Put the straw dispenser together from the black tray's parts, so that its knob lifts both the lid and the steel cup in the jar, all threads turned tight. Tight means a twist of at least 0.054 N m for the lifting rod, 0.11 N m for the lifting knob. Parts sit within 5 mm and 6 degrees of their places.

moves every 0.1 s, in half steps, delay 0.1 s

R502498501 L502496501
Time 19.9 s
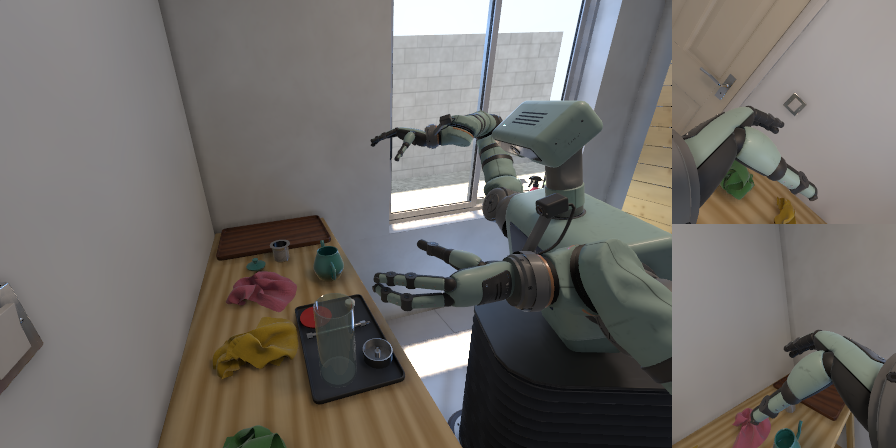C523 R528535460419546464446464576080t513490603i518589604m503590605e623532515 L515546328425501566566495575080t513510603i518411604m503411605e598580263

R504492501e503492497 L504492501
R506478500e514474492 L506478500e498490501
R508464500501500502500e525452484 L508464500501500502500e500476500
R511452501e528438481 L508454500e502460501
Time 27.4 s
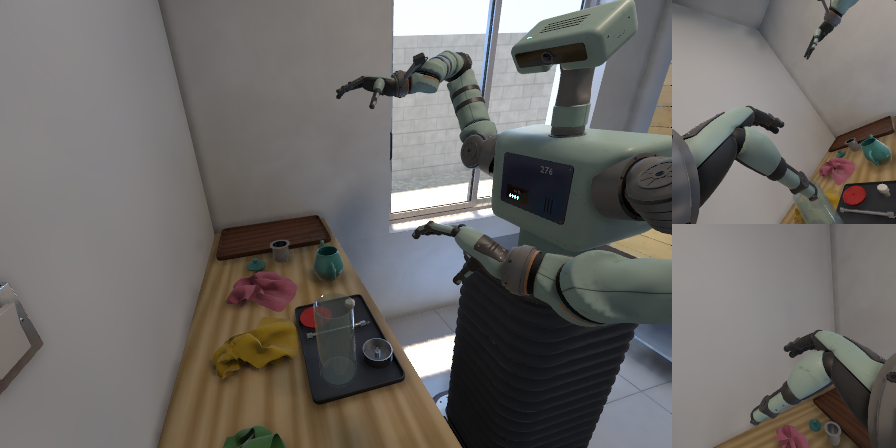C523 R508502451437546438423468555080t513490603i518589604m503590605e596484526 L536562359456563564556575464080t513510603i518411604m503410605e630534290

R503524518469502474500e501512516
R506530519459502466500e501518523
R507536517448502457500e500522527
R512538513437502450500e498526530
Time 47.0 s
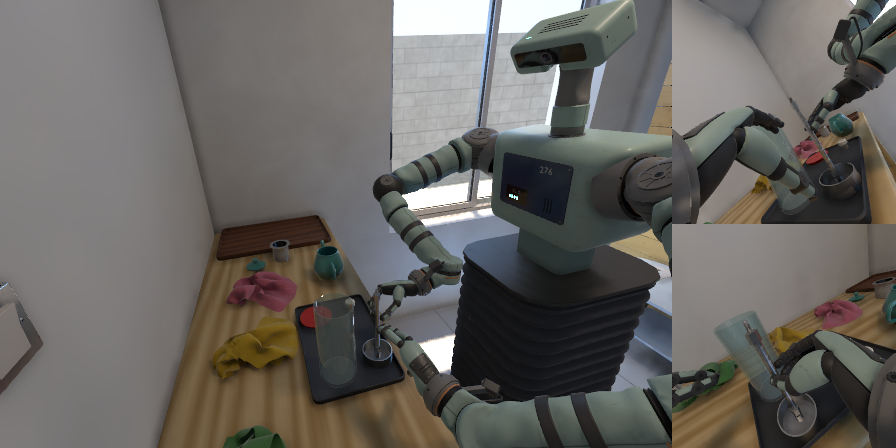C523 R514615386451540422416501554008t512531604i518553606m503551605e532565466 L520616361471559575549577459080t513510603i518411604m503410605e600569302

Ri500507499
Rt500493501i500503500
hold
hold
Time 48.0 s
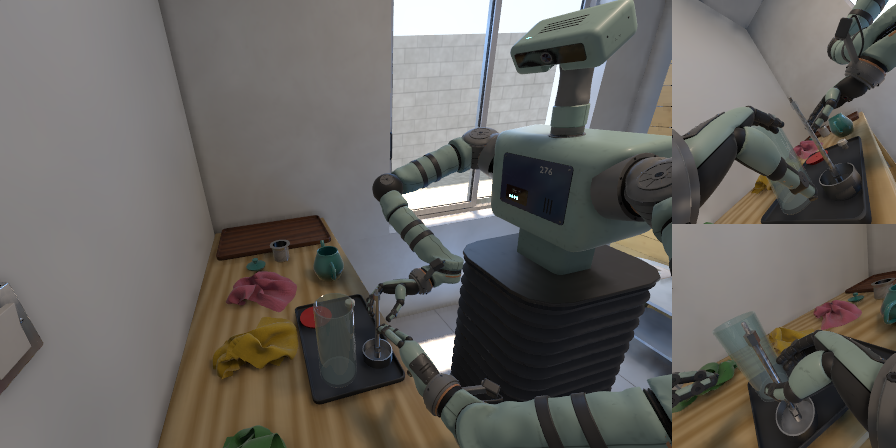C523 R515614387451540423416501554030t512518605i518561606m503561605e532564466 L520616361471559575549577459080t513510603i518411604m503410605e600569302

R523472535499500502500
R523460535498500507500e490464507
R516440525498500513500e490450495
R507416508496502520500e491438484
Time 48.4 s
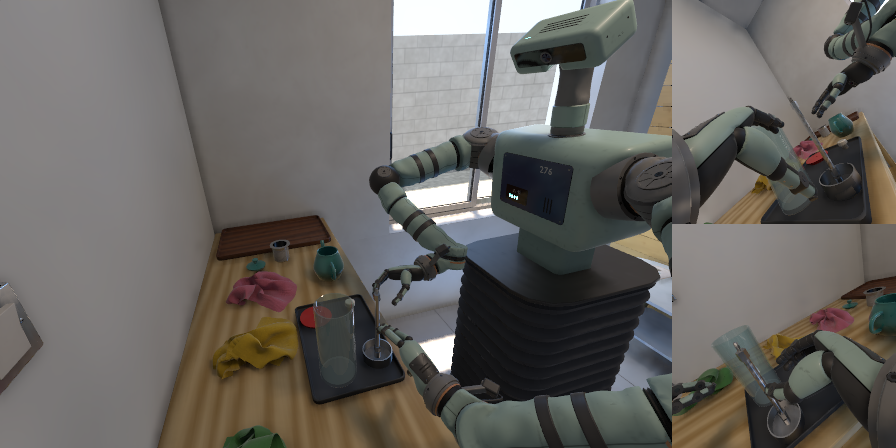C523 R520607394450537422416499554030t512518605i518561606m503561605e530559469 L520616361471559575549577459080t513510603i518411604m503410605e600569302

R499404496493502525500e494432475
R494402487492500529500e498432471
R490404480492500529500e502438472
R484406475492500529500e507440473
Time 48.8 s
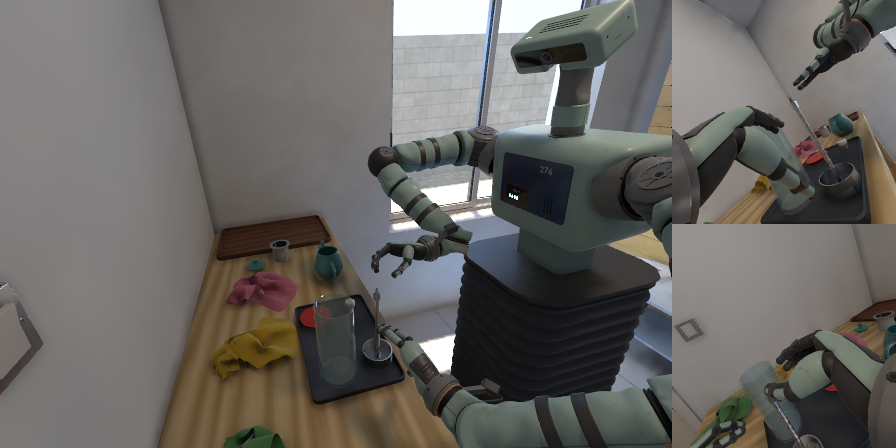C523 R519587393444523421417485554030t512518605i518561606m503561605e528544464 L520616361471559575549577459080t513510603i518411604m503410605e600569302

R485410477492500528500e508442477
R488414481491500526500
R491428484494500523500
R493448490496500516500
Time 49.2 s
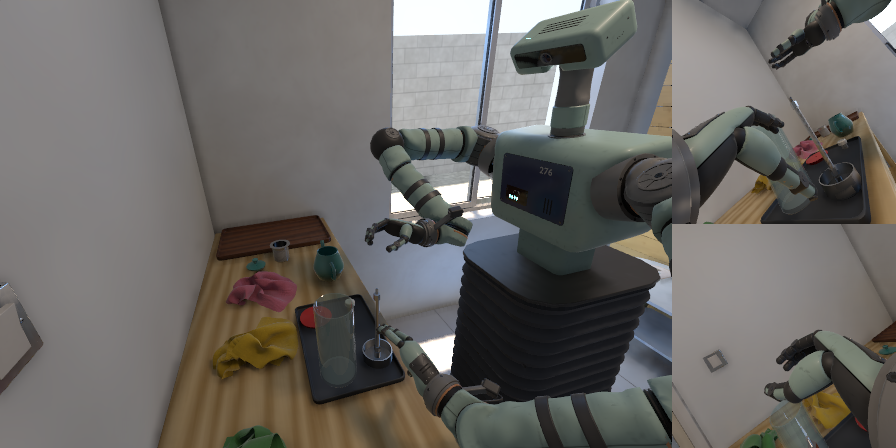C523 R515567387441507420422472555030t512518605i518561606m503561605e530531459 L520616361471559575549577459080t513510603i518411604m503410605e600569302

R497470497497502509500
R501486502
hold
hold
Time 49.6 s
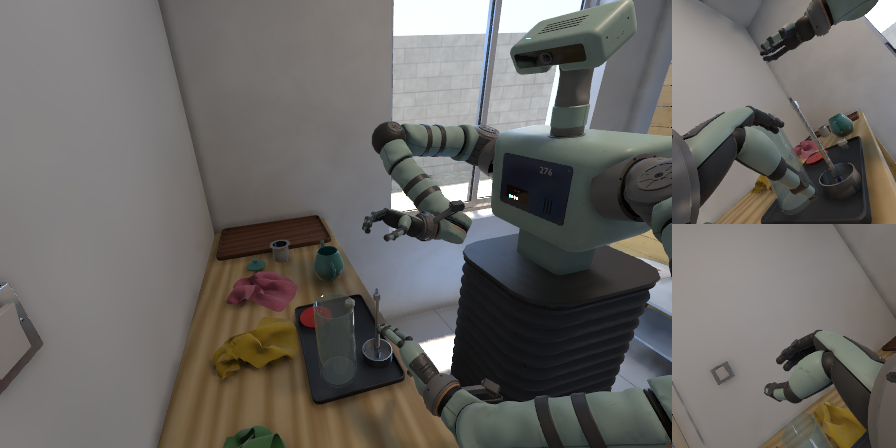C523 R514562386440503420424468556030t512518605i518561606m503561605e531527458 L520616361471559575549577459080t513510603i518411604m503410605e600569302

hold
hold
hold
R504498505
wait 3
R502496501500498500500
R502492499499496502500
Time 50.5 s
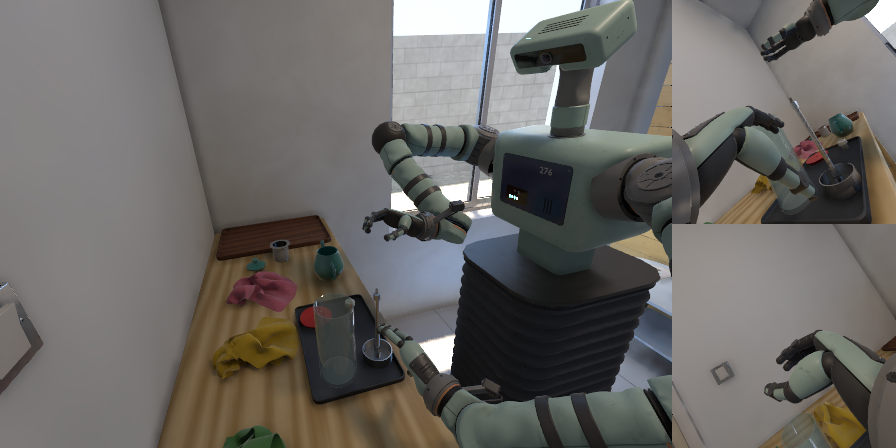C523 R514562386440503420424468556030t512518605i518561606m503561605e531527458 L520616361471559575549577459080t513510603i518411604m503410605e600569302

R505482494495492506500
R507472488490484507500e497502511
R509460483486478510500
R513452481486472515500
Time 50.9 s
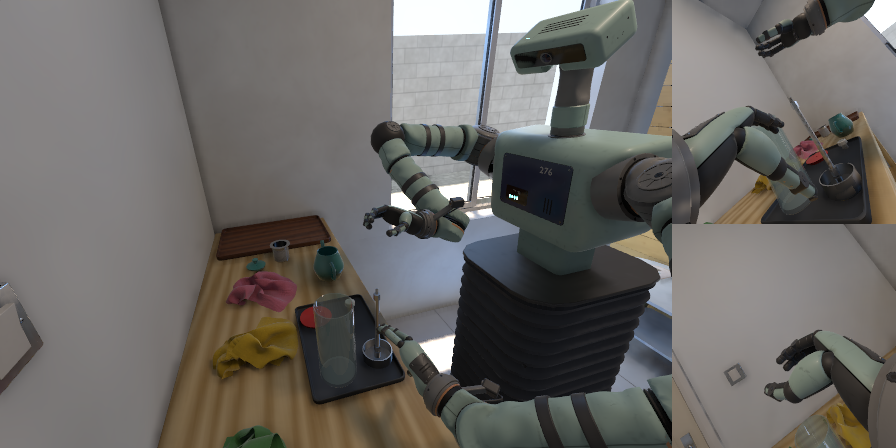C523 R515559384446498416421468552030t512518605i518561606m503561605e530527460 L520616361471559575549577459080t513510603i518411604m503410605e600569302

R517444480484464517500e492506536
R525438478483458520500e491508540
R532436482484454522500e491504547
R540436486488450524500e493506548
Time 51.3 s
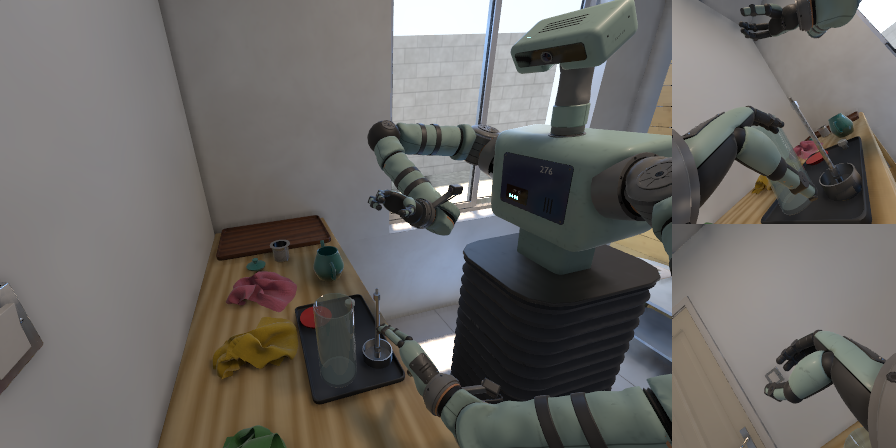C523 R520545377474480405413462532030t512518605i518561606m503561605e529527467 L520616361471559575549577459080t513510603i518411604m503410605e600569302

R545442491493446525500e494506556
R551452497500444527500e496506557
R552466505509444529500e499506565
R550482512519448528500e502504564
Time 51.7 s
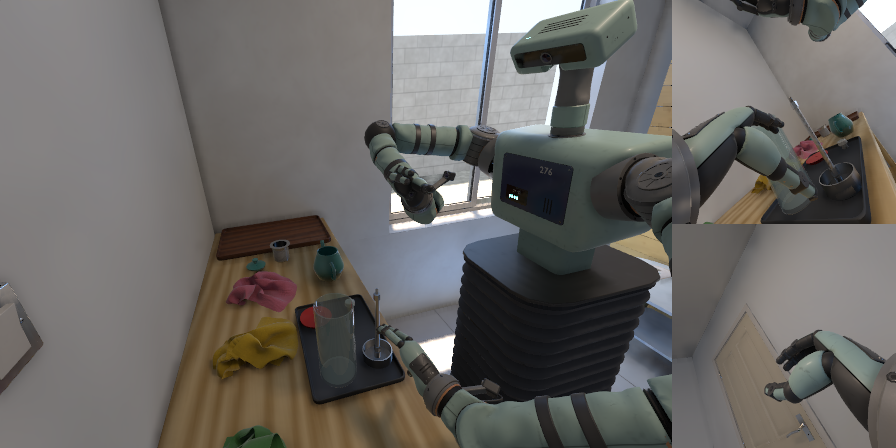C523 R531534375517477404416446498030t512518605i518561606m503561605e528528478 L520616361471559575549577459080t513510603i518411604m503410605e600569302

R543506518529454529500e505506565
R530526524540460528500e509502570
R511544530549470525500e512502567
R489560539557484525500e516500566
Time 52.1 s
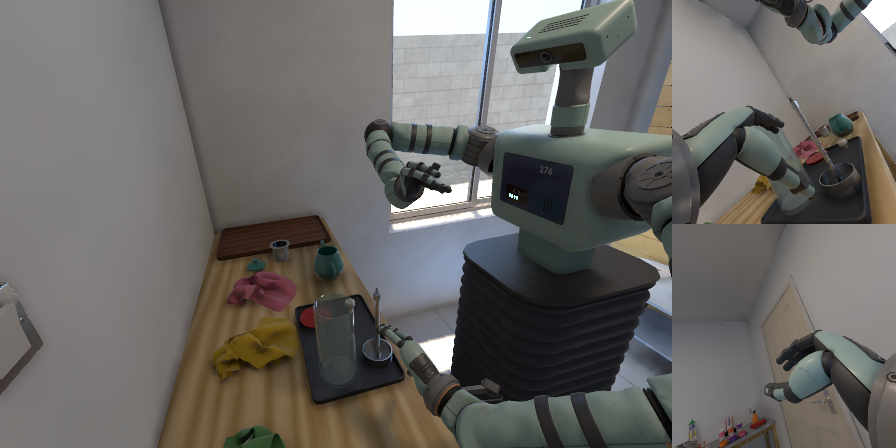C523 R540538379549507413435437458030t512518605i518561606m503561605e529529493 L520616361471559575549577459080t513510603i518411604m503410605e600569302

R465572550565500522500e520502565
R443574561566514520500e524500566
R425572570566526518500e522500560
R408566582564538518500e525498557
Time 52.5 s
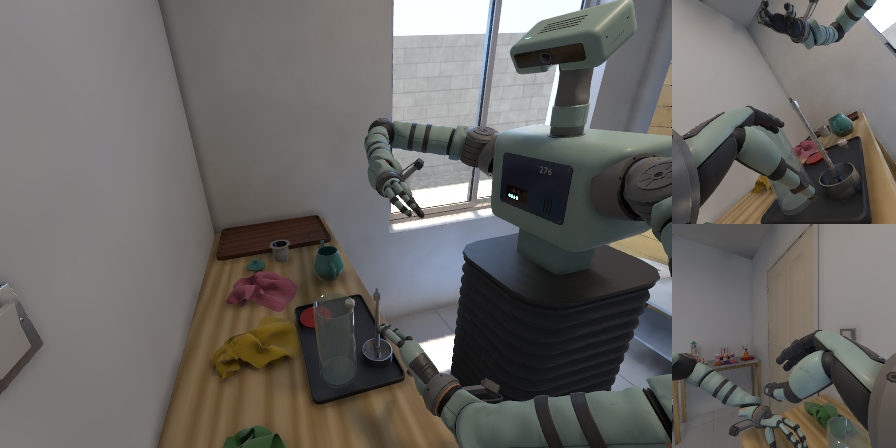C523 R530556391542552426441454434030t512518605i518561606m503561605e533529508 L520616361471559575549577459080t513510603i518411604m503410605e600569302

R399554595560546518500e528492550
R392538606551554518500e528492546
R395520615546558520500e527490540
R400510620537560520500e524496539
